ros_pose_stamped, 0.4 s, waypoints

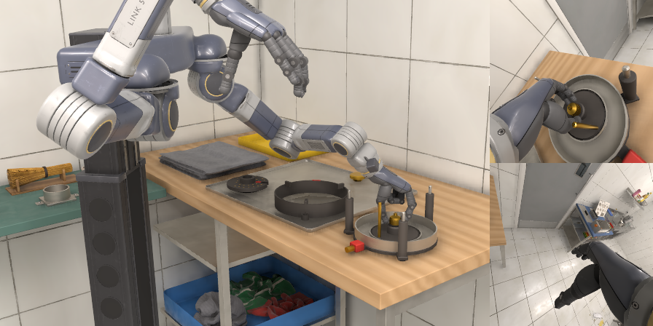R 367 -429 490, 0 0 -100, 100 0 0, 96, tips 15 -12 123, 21 106 124, 4 106 125, -13 107 122, -28 104 102. L 562 159 59, 1 0 -100, -94 -35 -1, 31, tips 15 -24 124, 24 -69 125, 6 -70 125, -10 -40 66, -21 -39 60. Base. Camera 578 -1342 647, -25 93 -28, 97 25 -4
right_pose: {position: {x: 0.3671, y: -0.4289, z: 0.4903}, orientation: {x: -0.707, y: -0.707, z: 0.000, w: 0.001}}
right_gripper: {position: 0.0960}
right_thumb: {thumb_x: 0.0150, thumb_y: -0.0120, thumb_z: 0.1231}
right_index: {index_x: 0.0211, index_y: 0.1056, index_z: 0.1242}
right_middle: {middle_x: 0.0040, middle_y: 0.1063, middle_z: 0.1253}
right_ring: {ring_x: -0.0125, ring_y: 0.1067, ring_z: 0.1216}
right_little: {little_x: -0.0281, little_y: 0.1044, little_z: 0.1022}
left_pose: {position: {x: 0.5616, y: 0.1587, z: 0.0594}, orientation: {x: -0.820, y: 0.572, z: -0.003, w: 0.001}}
left_gripper: {position: 0.0307}
left_thumb: {thumb_x: 0.0151, thumb_y: -0.0239, thumb_z: 0.1244}
left_index: {index_x: 0.0238, index_y: -0.0695, index_z: 0.1251}
left_middle: {middle_x: 0.0065, middle_y: -0.0698, middle_z: 0.1252}
left_ring: {ring_x: -0.0099, ring_y: -0.0404, ring_z: 0.0660}
left_little: {little_x: -0.0215, little_y: -0.0392, little_z: 0.0599}
base: {forward: 0.0000, left: 0.0000, turn_left: 0.000}

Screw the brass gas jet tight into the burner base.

right_pose: {position: {x: 0.3677, y: -0.4297, z: 0.4898}, orientation: {x: -0.707, y: -0.707, z: 0.001, w: 0.001}}
left_pose: {position: {x: 0.5619, y: 0.1585, z: 0.0585}, orientation: {x: -0.742, y: 0.671, z: 0.002, w: -0.001}}
left_gripper: {position: 0.0203}
left_thumb: {thumb_x: 0.0151, thumb_y: -0.0289, thumb_z: 0.1244}
left_index: {index_x: 0.0238, index_y: -0.0654, index_z: 0.1251}
left_middle: {middle_x: 0.0065, middle_y: -0.0648, middle_z: 0.1252}
left_ring: {ring_x: -0.0099, ring_y: -0.0404, ring_z: 0.0654}
left_little: {little_x: -0.0212, little_y: -0.0392, little_z: 0.0601}
